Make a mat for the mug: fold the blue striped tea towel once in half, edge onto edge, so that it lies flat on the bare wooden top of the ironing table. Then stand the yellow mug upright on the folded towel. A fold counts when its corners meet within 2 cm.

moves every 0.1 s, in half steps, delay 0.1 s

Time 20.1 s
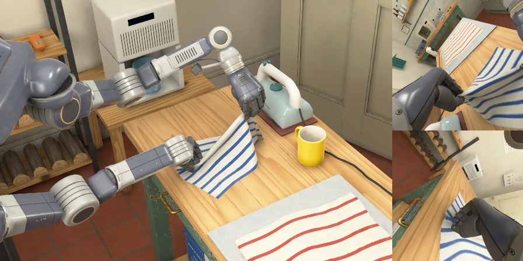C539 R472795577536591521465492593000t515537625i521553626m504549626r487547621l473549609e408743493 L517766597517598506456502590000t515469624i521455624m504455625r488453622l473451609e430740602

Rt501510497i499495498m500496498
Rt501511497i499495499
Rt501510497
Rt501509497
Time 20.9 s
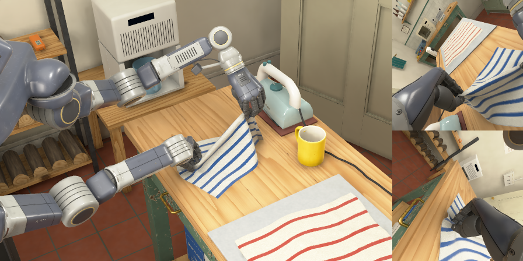C539 R472794576536591521465492593000t515537625i521551626m504548626r487547621l473549609e408743493 L518766597517598506456502590000t515469624i521455624m504455625r488453622l473451609e430740602

R485472493496502498500
R488478495t501510497
R490486497 Le502490504
R494492498
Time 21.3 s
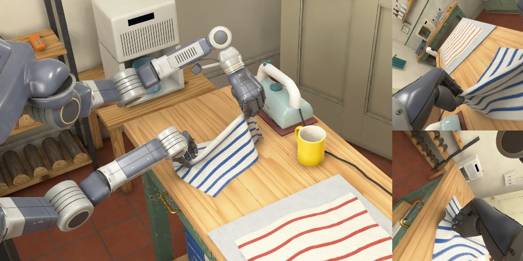C539 R470789575537591519465495594000t515537625i521551626m504548626r487547621l473549609e404747493 L517766597517598506456502590000t515469624i521455624m504455625r488453622l473451609e430740602

R496498498i500495498
Rt501511497
R498500498
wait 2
R496482500t501511497i499494498 L500496504
R494464504498500500500 L501492512
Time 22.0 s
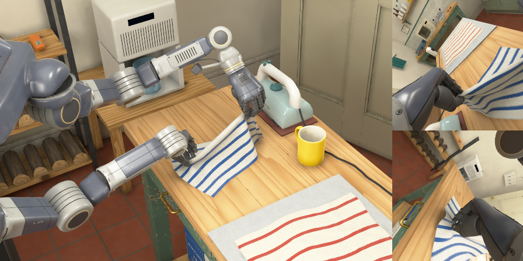C539 R469788575537591519465495594000t515538625i521551626m504548626r487547621l473549609e404747494 L518766597517598506456502590000t515469624i521455624m504455625r488453622l473451609e430739603

R489448507496498502500t501512496 L503486518
R487438509m501496498 L502484520
R487434513496498502500 L500482522
R487436515496498502500i499493498 L498482522
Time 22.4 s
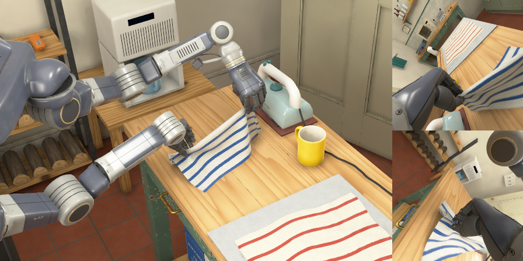C539 R468777577536592517465496593000t515538625i521551626m504548626r487547621l473549609e404744496 L519763601517598506456502590000t515469624i521455624m504455625r488453622l473451609e432736603

R487436517496498502500t501513496 L494482520
R487440517496498504500 L495484516
R487448517 L495486512
R489458513498498500500m500496498 L495490510
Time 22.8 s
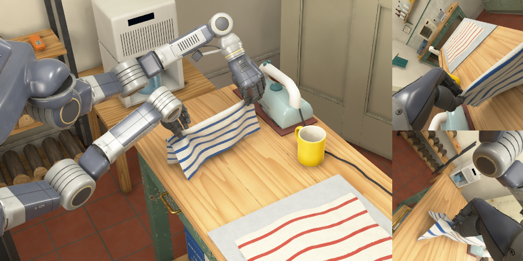C539 R466763581534593515463499593000t515538625i521550626m504548626r487547621l473549609e407734499 L518759605517598505456503590000t515469624i521455624m504455625r488453622l473451609e433732604

R491470509t501514495 L494492506
R494480506t501515495i500493497 L494494504
hold
Rm500495498
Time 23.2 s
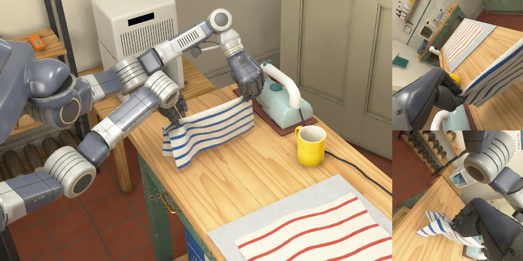C539 R465756584534593514462500593000t515537625i521550625m504548626r487547621l473549609e408727501 L518757607517598506456503590000t515469624i521455624m504455625r488453622l473451609e433731604

Rt501516495
hold
Ri499493497m501496497
hold
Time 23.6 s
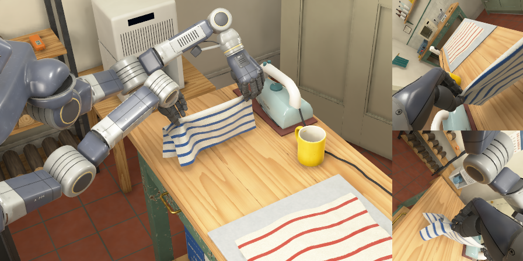C539 R465756584534593514462500593000t515537625i521550625m503547626r487547621l473549609e408727501 L518757607517598506456502590000t515469624i521455624m504455625r488453622l473451609e433731604

hold
hold
hold
hold
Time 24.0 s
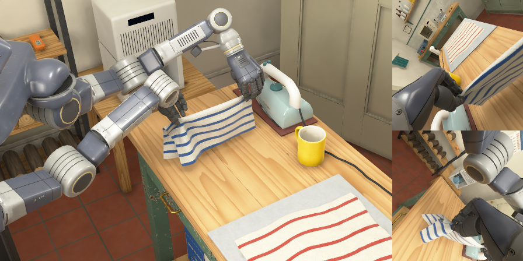C539 R465756584534593514462500593000t515537625i521550625m504548626r487547621l473549609e408727501 L518757607517598506456502590000t515469624i521455624m504455625r488453622l473451609e433731604

hold
hold
hold
hold
